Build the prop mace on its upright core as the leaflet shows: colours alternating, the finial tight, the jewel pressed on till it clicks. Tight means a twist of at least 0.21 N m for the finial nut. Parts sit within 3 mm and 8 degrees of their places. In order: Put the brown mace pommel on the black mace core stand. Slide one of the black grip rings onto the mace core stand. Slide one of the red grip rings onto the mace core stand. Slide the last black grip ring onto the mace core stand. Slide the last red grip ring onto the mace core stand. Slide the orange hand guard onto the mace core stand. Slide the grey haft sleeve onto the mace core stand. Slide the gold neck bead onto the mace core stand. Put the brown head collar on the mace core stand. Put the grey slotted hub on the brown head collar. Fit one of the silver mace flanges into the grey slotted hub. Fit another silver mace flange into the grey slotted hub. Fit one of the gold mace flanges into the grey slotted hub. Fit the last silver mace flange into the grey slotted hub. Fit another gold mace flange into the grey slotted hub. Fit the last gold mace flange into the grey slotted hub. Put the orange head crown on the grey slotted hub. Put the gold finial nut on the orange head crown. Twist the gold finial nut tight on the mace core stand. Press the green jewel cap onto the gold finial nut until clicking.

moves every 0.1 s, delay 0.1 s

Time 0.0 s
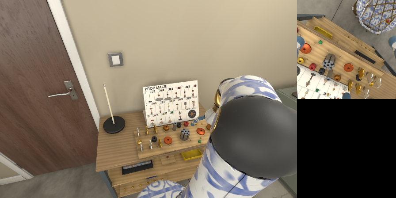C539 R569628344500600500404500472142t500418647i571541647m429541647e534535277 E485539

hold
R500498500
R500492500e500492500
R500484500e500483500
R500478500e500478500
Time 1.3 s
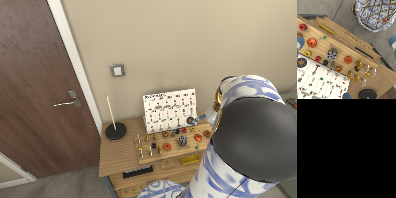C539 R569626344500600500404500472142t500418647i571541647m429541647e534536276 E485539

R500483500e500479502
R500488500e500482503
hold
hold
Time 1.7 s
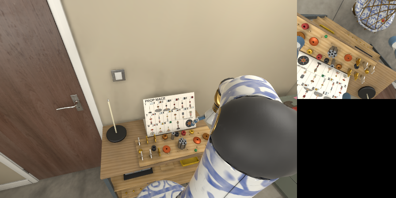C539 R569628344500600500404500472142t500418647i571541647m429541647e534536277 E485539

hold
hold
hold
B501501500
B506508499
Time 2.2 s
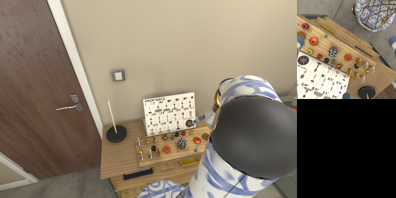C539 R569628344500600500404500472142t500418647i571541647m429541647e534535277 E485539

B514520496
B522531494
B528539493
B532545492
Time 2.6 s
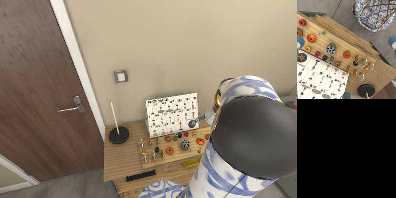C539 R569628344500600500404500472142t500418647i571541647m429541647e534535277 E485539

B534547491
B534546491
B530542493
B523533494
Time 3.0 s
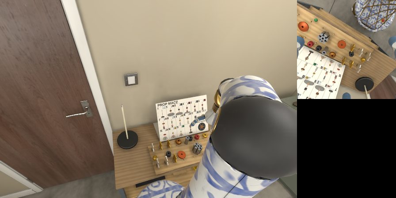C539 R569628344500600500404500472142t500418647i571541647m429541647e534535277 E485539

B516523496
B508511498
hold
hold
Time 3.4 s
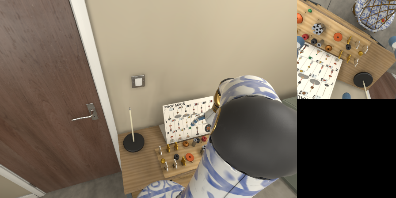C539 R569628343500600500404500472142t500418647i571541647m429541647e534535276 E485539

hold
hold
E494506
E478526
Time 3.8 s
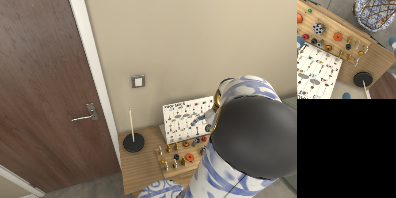C539 R569628344500600500404500472142t500418647i571541647m429541647e534535277 E485539

E457549
E447561
E455551
hold
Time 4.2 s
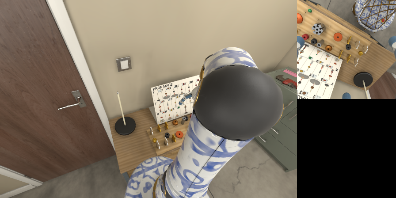C548 R553625353500600500409500459142t500418647i571541647m429541647e527532282 E477548

hold
hold
hold
hold
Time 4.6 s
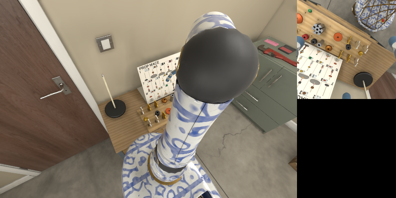C554 R541623359500600500413500451142t500418647i571541647m429541647e522531286 E471554

hold
R499500502
R494498510502501499500t500506500i495497500m505497500
R489499520504502497500t500512500i490494500m510494500
R486513529507503495500t500511500i490494500m510494500
R485530534509504494500t500509499i491495499m509495499
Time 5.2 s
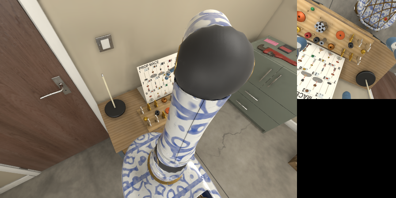C554 R539622363502600502412503452135t500424647i565538647m435538647e521531288 E471554

R488544531510504494500t500506500i491495500m509495500
R492554527510504494500t500505500i490495500m510495500
R494557524510504494500t500506500i490494500m510494500
R493558523511504493500t500507500i490494500m510494500
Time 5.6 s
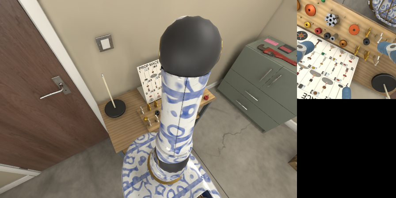C554 R534640377511598514410516459110t500434647i554531647m446531647e516533301 E471554

R493559523511504493500t500508500i490494500m510494500
R493558523510504493500t500508500i490494500m510494500
R493558523509504493500t500508500i490494500m510494500
R493559523510504493500t500508500i490494500m510494500
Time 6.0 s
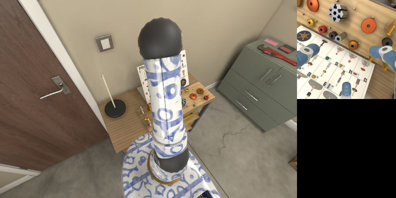C554 R531664387522594526410530467086t500444647i542524647m458524647e504543320 E471554

R494556522510504493500t500509500i496497500m505497500
R494550520508503493500t500510500i495497500m505497500
R495539515506502495500t500512500i496498500m504498500
R497527510505502497500t500502500i496498499m504498499
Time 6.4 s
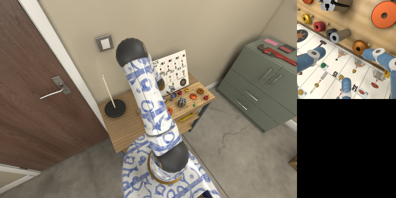C554 R529688397533588535412542477066t500455647i534519647m467519647e485565337 E471554

R499514504503501498500t500510497i484491495m516491495
Rt500504500i499500500m501500500
R500500500t500508498i493496498m507496498
Rt500500501i507504502m493504502
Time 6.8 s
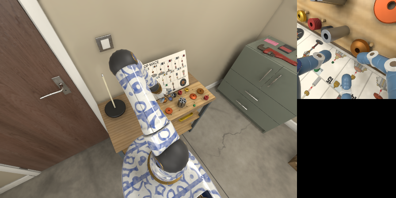C554 R528695399536585539413546480043t500465645i523513645m477513645e479574339 E471554

Rt500509501i493496502m491505501
Rt500508504i493496502m484509503
Rt500508504i493496502m484509502
Rt500511501i493496501m484509501
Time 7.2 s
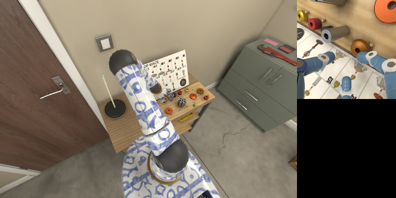C554 R528695399536585539413546480045t500472647i522513647m467519647e479574340 E471554

Rt500515498i492495500m484509499
Rt500514497i491495499m487507499
Ri492496498
Ri495497499
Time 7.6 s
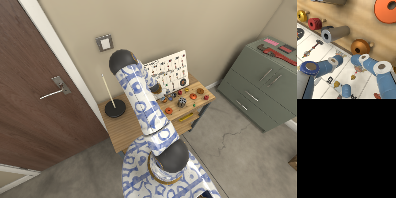C554 R528695399536585539413546480042t500487647i513508648m449530647e479574340 E471554

hold
hold
R508504493
R516509486
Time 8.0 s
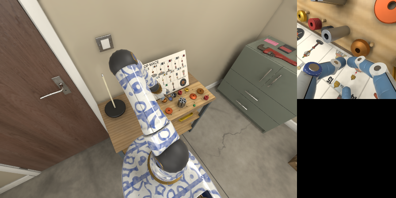C554 R528695399536585539413546480039t500490647i508505647m445531647e479574340 E471554

R516514486
R511516490e507509510
R506516494e505511509
R503516497e502513508
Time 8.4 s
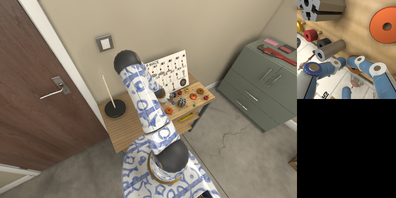C554 R534702394536585539413546480039t500490647i508505647m445531647e481577343 E471554

R500516499
R500515500
R499514501
R498512502
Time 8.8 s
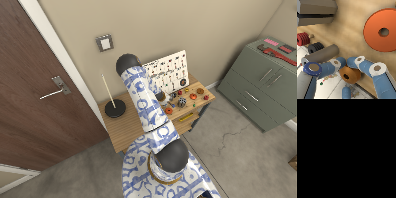C554 R535708394536585539413546480039t500490647i508505647m445531647e481583346 E471554

R498507501
hold
hold
hold
hold
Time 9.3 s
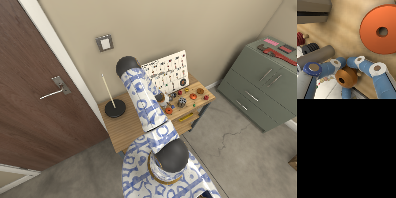C554 R534711394536585539413546480039t500490647i508505647m445531647e481586347 E471554

Rm509495500
Rm517491501
Rm516491500
Rm513493499
Rm515491498
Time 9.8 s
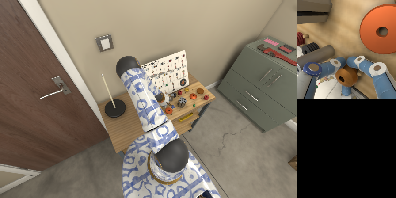C554 R534711394536585539413546480031t500490647i509504647m456526648e481586347 E471554

Ri499502499m516490498
Rt500503499m516490498
Rt500505498i497503498m516490497
Rt500508497i496504498
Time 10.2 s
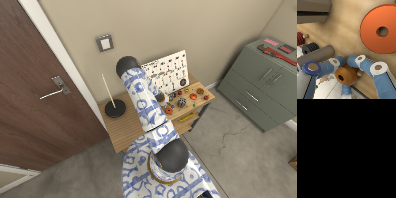C554 R534711394536585539413546480032t500487648i510505647m459524648e481586347 E471554

Rt500510495i494503498
hold
hold
R500488500
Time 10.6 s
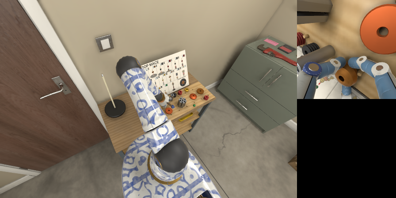C554 R534711394536585539413546480031t500490647i509507646m458525647e481586347 E471554

R499475500
R499459500
R496448500
R485444498500497500500
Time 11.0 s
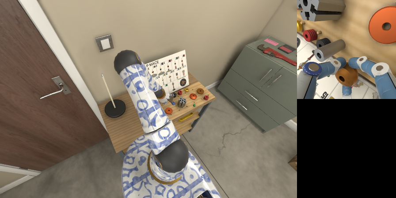C554 R533698394536585539413546480031t500490646i509507646m458525647e482577343 E471554

R474444496500494500500
R465446495500493499500
R460449495500492499500
R458450496500491500500
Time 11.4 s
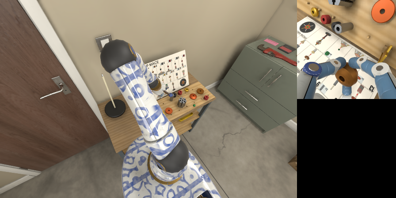C554 R521675393532585542415546473031t500490646i509508646m458525647e480558326 E471554

R458450495500491500500
R458450495500492500500e498478451
R457449495500492499500
R457449495500491499500
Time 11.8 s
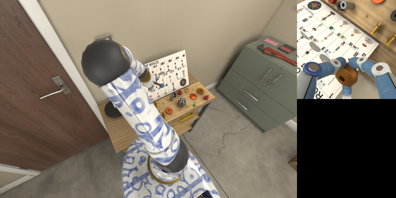C554 R504653390526585546420546462031t500490646i509508646m458525647e479546305 E471554

R458450496500491500500
R458450496500491500500
R458450496500491499500
R457450495500491499500e514491481
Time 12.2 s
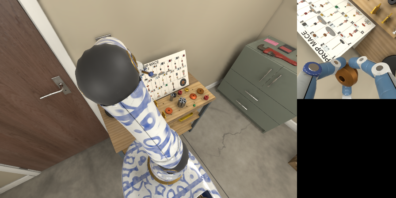C554 R485632388520585549426546451031t500490646i509508646m458525647e485538289 E471554

R457451495500492500500e511494486
R453456492500491500500e508496489
R449464489500490500500e503498491
R445480483500489500500e495501492
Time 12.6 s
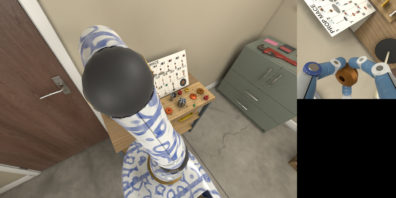C554 R466613385514585551433546442031t500490646i509508646m458525647e490535283 E471554

R443496478500489500500e487505491
R443512474500490500500
R447521475500490500500
R456522491500489501500
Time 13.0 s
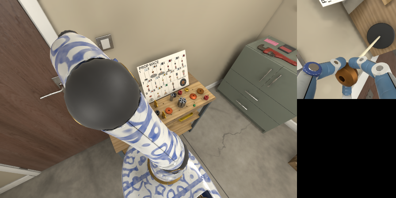C554 R442613375506585553443546432031t500490646i509508646m458525647e486537279 E471554

R467517510500488501500
R484507522500490501500
R498499523500494501500
R504496514500497501500
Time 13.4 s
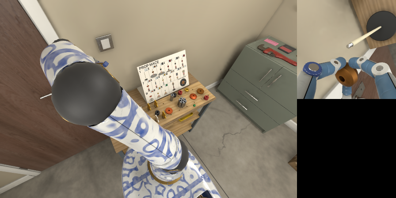C554 R431619378499585553453546425031t500490646i509508646m458525647e478541282 E471554

R502497506
hold
hold
R502500500
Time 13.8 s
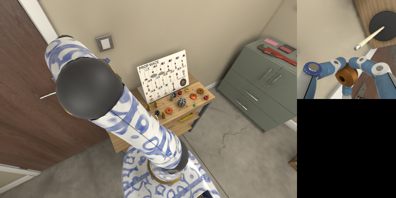C554 R431618381497585553454546424031t500490646i509508646m458525647e478541285 E471554

R510501500
R518503500
R522504501
R521505501
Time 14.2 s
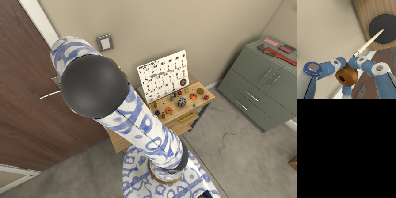C554 R436619381497585553454546424031t500490646i509508646m458525647e481540284 E471554

R513508501
R505510500
R501511500
R501511500500499501500
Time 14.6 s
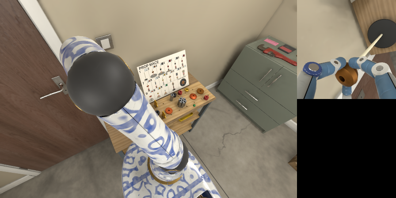C554 R441623382497585553454546424031t500490646i509508646m458525647e483539285 E471554

R501508501500494501500
R501507502500489500500
R501506503500486500500
R501507503500486500500
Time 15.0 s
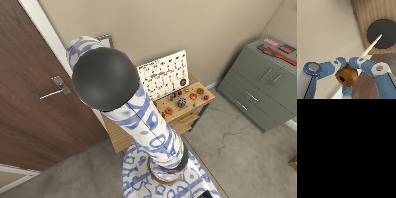C554 R441627382491585552463546419031t500490646i509508646m458525647e484538287 E471554

R500513502500491500500
R500524500
R500537500
R500545501
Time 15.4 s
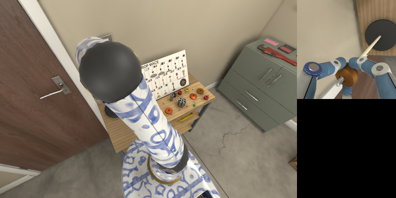C554 R441635383486585551472546416031t500490646i509508646m458525647e486538291 E471554

R500550500t500499501i499495500
R500552500i499492500
R500551500i498491500
R501552501t500503499i495493498
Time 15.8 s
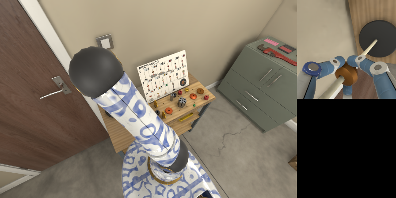C554 R441656383486585551472546416032t500487648i511503648m461526647e476545298 E471554

R501552501t500507497i493498497
R501553500t500510495i491503496
R500552500
R499552499t500503498i499506499
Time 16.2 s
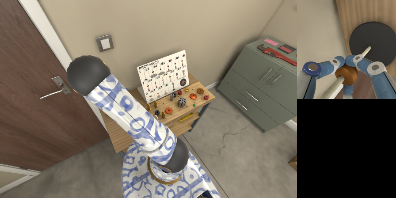C554 R441679383486585551472546416030t500488647i509502647m460526647e466556307 E471554

R499550499t500504498i498507498
R500548498t500505498i497509498
R500540498t500508497i495509498
R499530499t500510497i493506498
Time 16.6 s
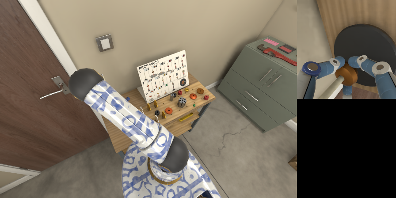C554 R440700382486585551472546416032t500488647i510508646m460525647e456572314 E471554

R499519499t500512496i492500499
R500512499
R499506499500500500500
hold
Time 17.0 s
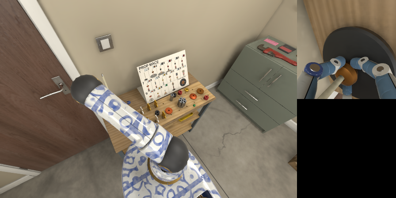C554 R441708382486585551471546416032t500489648i509510647m459525647e452581316 E471554

Rt500502497i495498498
Rt500503495
Rt500501496i507497499m490506500
Ri511498499m484510499
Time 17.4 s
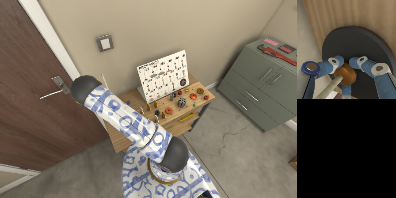C554 R440708382486585551472546416033t500486647i509508647m459523647e452581316 E471554

Rt500504500i511496499m484511499
Rt500504502i512498500m487508498
Rt500509501i508502502m497502500
Rt500509501i502506504m502499501
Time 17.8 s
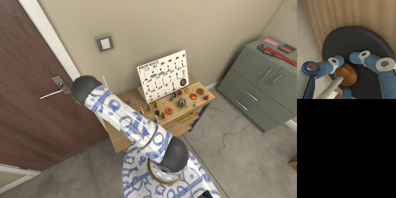C554 R440708382486585551471546416051t500486648i520504645m442534646e452581316 E471554

Rt500507500i490508502
Rt500505499i486507501m503498501
Rt500502496i486507500
Rt500492499i487506499
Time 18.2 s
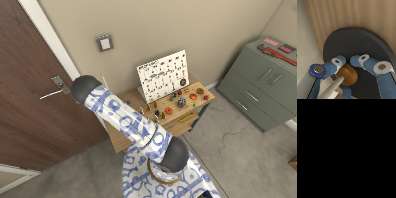C554 R440708382486585551471546416043t500489651i511510647m445532647e452581316 E471554

Rt500492499i493503499
Rt500492498i499502499
Rt500500499i506502500
R498499500t500504500i509501500
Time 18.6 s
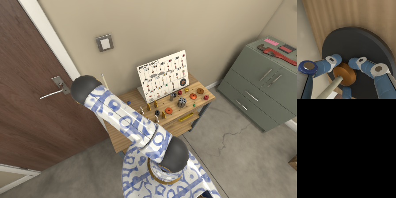C554 R441708382486585551472546416047t500481648i508508647m446532648e452581316 E471554

R502497496t500506500i510499499
R508493490t500504500i510499499
R511487477t500506500i504499500
R515482468499502500500t500504500i498500501
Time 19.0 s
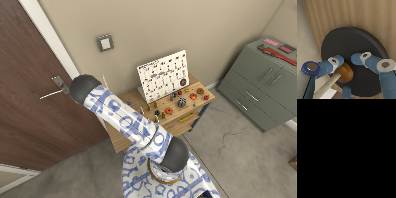C554 R443706379486585551472546416049t500486648i519507645m446532648e452579315 E471554

R528478476495509499500t500502499i495501501m499500499
R542476491489516498500t500501498i495500500
R551476506485520498500
R555477515484523499500i498500500
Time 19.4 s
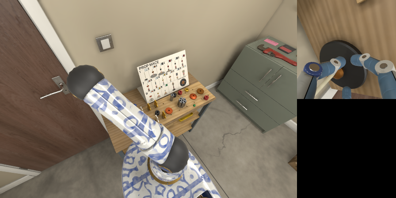C554 R456697371494590544459538417044t500490647i515508646m445532647e458567312 E471554

R556477520483524500500
R556478521483523501500
R557479521484523503500e555487527
R557481521484524505500e551494524
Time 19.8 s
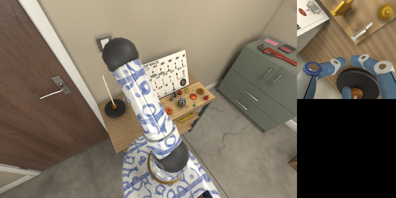C554 R480688378505597522432519429044t500490647i514508647m445532647e481556325 E471554

R558484522484525507500
R559489524484525508500
R559494525485525510500
R559499526486525511500
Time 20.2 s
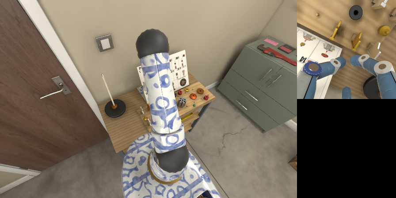C554 R504682387498600498410497457044t500490647i513508647m445532647e503556336 E471554

R558504526487525512500
R558509527489525513500e548540529
R556514528491525514500
R554518527492525515500
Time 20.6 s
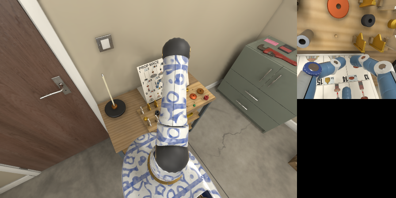C554 R528685399477596484403476495044t500490647i513508647m445532647e523569348 E471554

R550521526494523515500
R545523524496521514500
R533519518498516510500
R522513512499511507500
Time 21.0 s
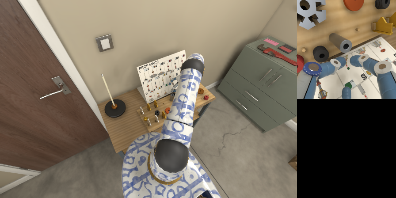C554 R547693410453587486414458529044t500490647i513508647m445532647e545594355 E471554

R510507507
R503503503501502501500
hold
hold
